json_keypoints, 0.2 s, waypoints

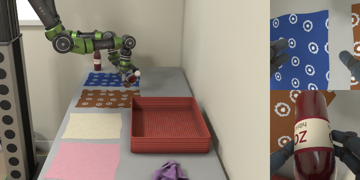R 588 -32 929, 28 40 -87, 57 66 48, 43, tips 0 -33 145, 12 30 146, -12 26 146. L 527 174 915, 36 41 -84, -9 -88 -47, 76, tips 0 46 146, 12 -47 147, -12 -47 147. Base. Camera 604 -1844 1587, 0 93 -37, 100 0 0
{"right": {"points": [554.7, -79.9, 1033.8, 569.9, -53.2, 913.5, 606.3, -11.2, 944.2], "thumb": [0.0, -32.9, 144.6], "index": [11.5, 29.7, 146.1], "middle": [-11.5, 25.7, 146.1]}, "left": {"points": [483.5, 124.2, 1014.9, 522.6, 131.7, 892.0, 531.3, 215.7, 937.2], "thumb": [0.0, 45.9, 145.7], "index": [11.5, -47.0, 146.8], "middle": [-11.5, -47.0, 146.8]}, "base": [0.0, 0.0, 0.000]}

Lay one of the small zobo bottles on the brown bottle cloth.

{"right": {"points": [536.2, -79.1, 1027.5, 546.8, -37.9, 912.7, 580.1, -10.9, 935.9], "thumb": [0.0, -14.5, 140.0], "index": [11.5, 14.0, 141.6], "middle": [-11.5, 11.1, 142.2]}, "left": {"points": [450.5, 116.9, 1007.5, 488.3, 122.4, 885.2, 481.7, 204.9, 919.8], "thumb": [0.0, 45.9, 144.7], "index": [11.5, -45.0, 146.9], "middle": [-11.5, -45.0, 146.9]}, "base": [0.1, 0.1, 0.000]}
